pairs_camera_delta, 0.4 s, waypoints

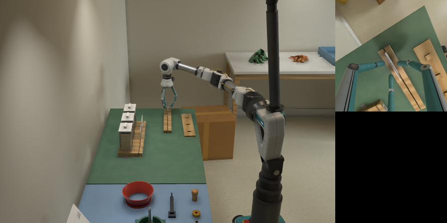R -3 -43 2618, 1 90 43, 49 37 -79, 42, tips 0 -27 199, 23 13 200, -24 14 200. Base. Camera 1156, 0 -90 -43

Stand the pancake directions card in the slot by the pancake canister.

position x=+0 y=+0 z=+0 grip=-19 thumb thumb_x=+0 thumb_y=+9 thumb_z=+0 index index_x=-9 index_y=-5 index_z=+0 middle middle_x=+9 middle_y=-5 middle_z=+0 | base forward=+0 left=+0 turn_left=+0.0
